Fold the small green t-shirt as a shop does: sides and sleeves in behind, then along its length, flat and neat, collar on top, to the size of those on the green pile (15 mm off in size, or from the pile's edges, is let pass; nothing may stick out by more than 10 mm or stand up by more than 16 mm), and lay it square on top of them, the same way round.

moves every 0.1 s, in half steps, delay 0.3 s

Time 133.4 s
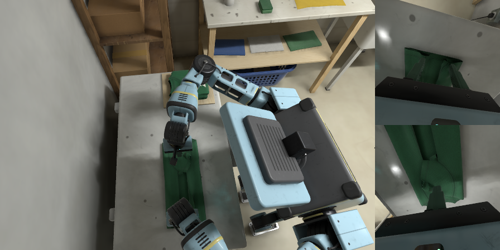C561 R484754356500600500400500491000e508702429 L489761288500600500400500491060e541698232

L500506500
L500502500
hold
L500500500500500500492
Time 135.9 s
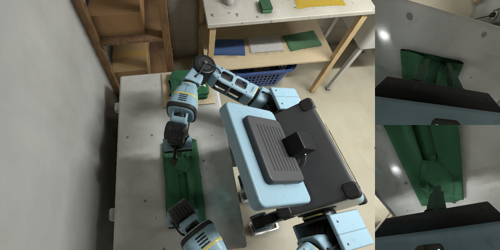C561 R484754356500600500400500491000e508702429 L489763288500600500400500491040e541698232

hold
hold
hold
L502504521500500500504
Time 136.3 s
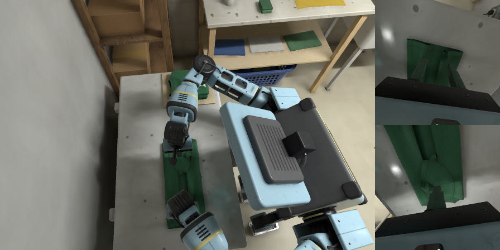C561 R484754356500600500400500491000e508702429 L489756293500600500400500491050e540695236

L503508540
L503514540
L504518530e489502520
R500500500 L502526517e493504511
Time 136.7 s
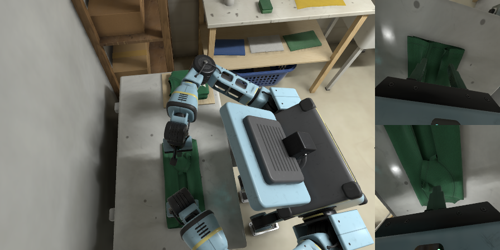C561 R484754356500600500400500491000e508702429 L489757298500600500400500491054e538696239

L502530509e492510508
L501526504
L500518500500500500495
L500510500
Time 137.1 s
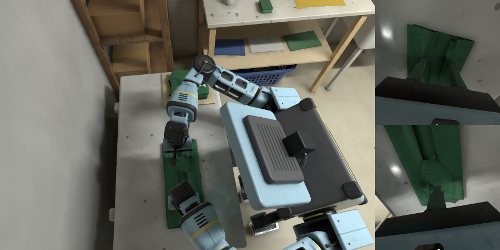C561 R484754356500600500400500491000e508702430 L490761302500600500400500491054e537696242

L500504500
L500502500
L500502500500500500494
hold
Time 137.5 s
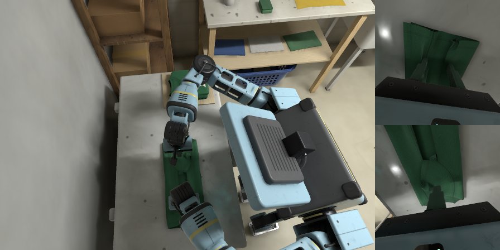C561 R484754356500600500400500491000e508702430 L490765302500600499400500491049e536698242

hold
hold
L500500500500500500494
hold
L500502500
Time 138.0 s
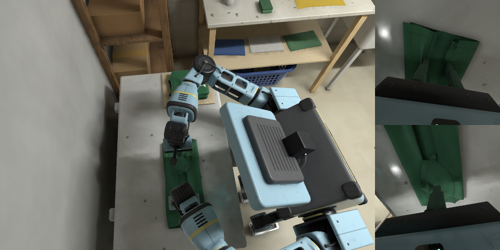C561 R484754356500600500400500491000e508702430 L490765302500600499400500491043e536698242

hold
L500502500500500498493
hold
L500502500
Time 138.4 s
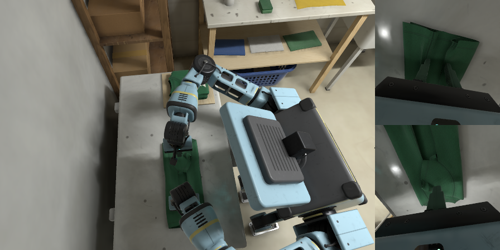C561 R484754356500600500400500491000e508702430 L490765302500600499400500491037e536699242

L500508500
L500512500
hold
L500500500
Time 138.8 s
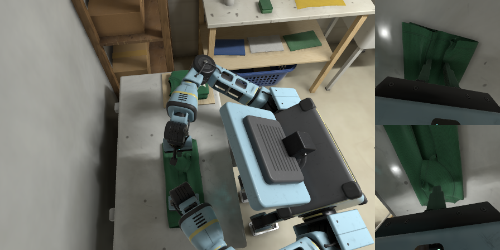C561 R484754356500600500400500491000e508702430 L490766302500600500400500491030e536699242

L500492500
L500482502500500500525
L500472510
L501466523500500500540
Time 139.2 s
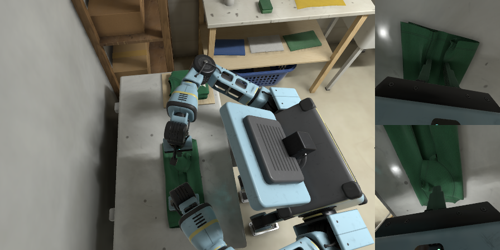C561 R484754356500600500400500491000e508702430 L490766302500600500400500491030e535700242

L500472539500500500528e495482532
R498502500 L498486547500500500531e491486541
R492512500 L497502542
R485522501e497506497 L497514534
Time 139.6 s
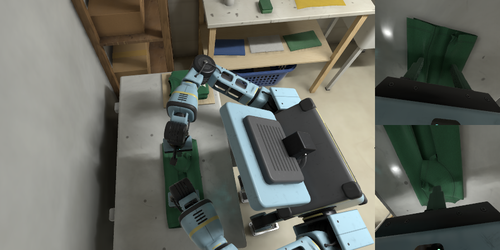C561 R484754356500600500400500491000e508702430 L490760306500600500400500491074e535697244

R484530500e497506497 L498522520
R487532501 L499526506
R494530501 L500524500
R498524500 L500518500
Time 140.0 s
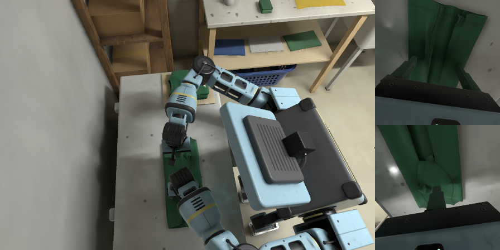C561 R481757356500600500400500491000e508703429 L489761315500600500400500491098e533696252

R504516501 L500514500
R508512502 L500512500
R506508501
R502502500
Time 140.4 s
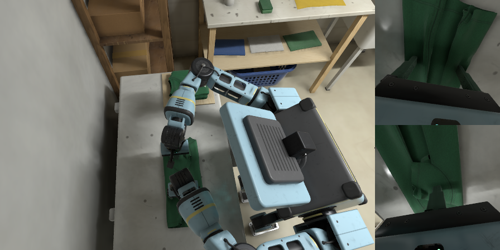C561 R480763356500600500400500490000e507706429 L489766315500600500400500491098e532699252

hold
hold
R508502500
R518502502
R522502503 L502504500500500500500
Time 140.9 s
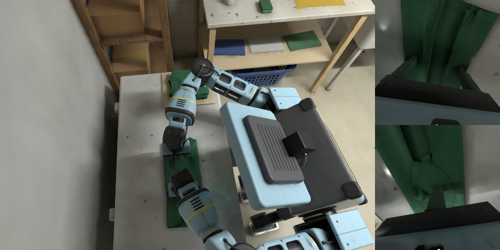C561 R481764356500600500400500491000e507706430 L489767315500600500400500491098e532700252

R524502501
R524502501
R524500503
R524500503
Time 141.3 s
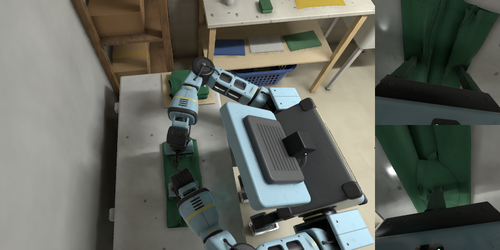C561 R485765357500600500400500490000e507706431 L489767315500600500400500490098e532700252

R524502503
R524502501
R524502501
R524502503
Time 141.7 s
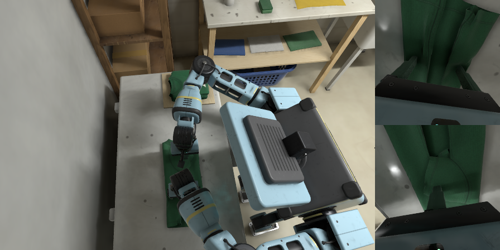C561 R491765357500600500400499490000e508706433 L489767315500600500400500490098e532700252

R521502505e505494505
R520502504e505490503
R520502502e503498505
R518500502e502502502
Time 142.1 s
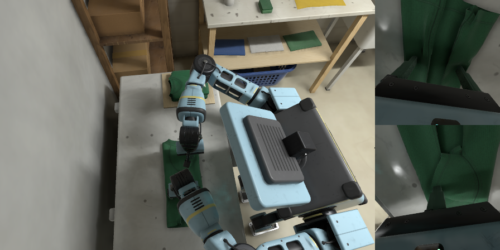C561 R496765358500600500400499490000e509706434 L489767315500600500400500490098e532700252

R516500502e502500502
R514494501e502494498
R512486501
R508478502
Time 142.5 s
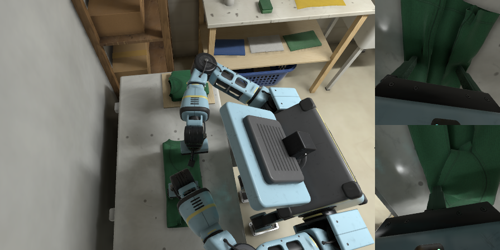C561 R500765358500600500400500491000e510705435 L489767315500600500400500490098e532700252

R499468506500500500535
R476466515
R454470523500500498540
R437480525500500498540
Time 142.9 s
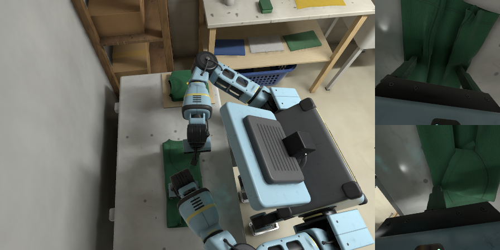C561 R502762359500600500400500490000e511704436 L489767315500600500400500490098e532700252

R429490523500500500540
R440502520500500500540
R459512511500500500536e498504500
R480510506
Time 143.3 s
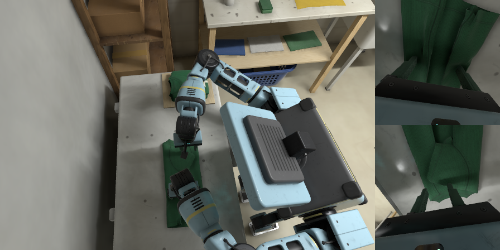C561 R491756364500600500400500491055e512703438 L489767315500600500400500490098e532700252

hold
hold
R500514498
R500528498
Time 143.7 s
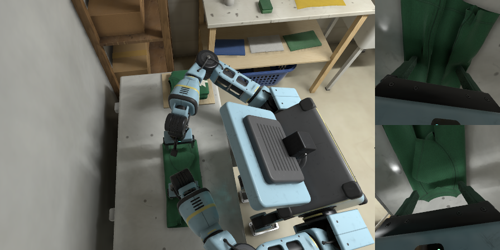C561 R484757366501600500400501490098e512704438 L489767315500600500400500490098e532699252

R500532500
R500528502
R500524500
R500520500
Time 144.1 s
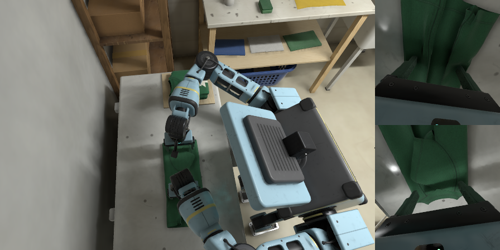C561 R484761366500600500400500490098e512706438 L489767315500600500400500490098e532699252

R500514500
R498510500
R493506494500494500500 L505502495500494500500
R486504491500488500500 L508504492500488498500
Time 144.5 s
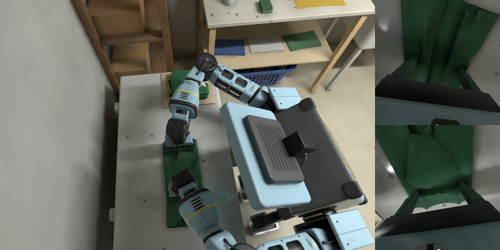C561 R484766366500600500400500490098e511709438 L489767315500600500400500490098e532699252

R481502485500484500500 L510504490500484498500
R479502483500482500500 L510504490500482500500
R479504483500482500500 L513504489500482500500
R480502481500480500500 L513502489500480498500
